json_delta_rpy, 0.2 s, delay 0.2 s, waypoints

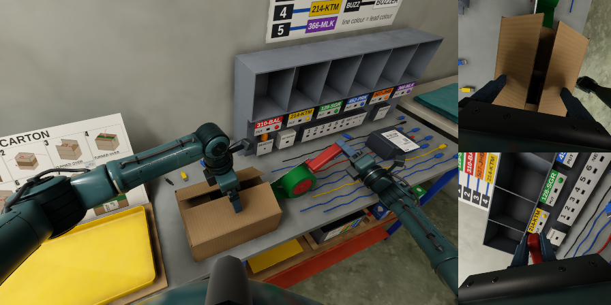R 645 -358 176, 94 35 3, 22 -53 -82, 22. L 492 -2 139, 8 -19 -98, -93 -36 -1, 110. Base. Head 0 44. Camera 108 1 660, 72 0 -69, 0 -100 0

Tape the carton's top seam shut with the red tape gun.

{"right": {"position": {"x": -5.4, "y": 10.8, "z": -37.9}, "rotation": {"roll": 1.6, "pitch": 2.4, "yaw": 1.0}, "grip": 0.00}, "left": {"position": {"x": -1.4, "y": -3.1, "z": -23.2}, "rotation": {"roll": -0.6, "pitch": 0.6, "yaw": 0.6}}, "base": {"forward": -0.1, "left": 0.6, "turn_left": 0.0}, "head": {"pan": 0.7, "tilt": -0.2}}
